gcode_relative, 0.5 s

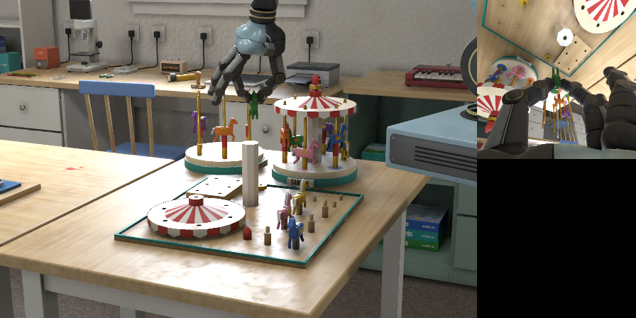R 593 164 259, 20 -6 -98, 56 82 7, 5, tips 0 -15 175, 30 95 176, 0 14 178, -30 95 176. Base. Camera -646 1410 575, 70 -67 -26, -70 -72 -1

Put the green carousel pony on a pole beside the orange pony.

G91 G1 X117.7 Y-38.3 Z29.2 A0.1 B-0.1 C12.1 S0.0
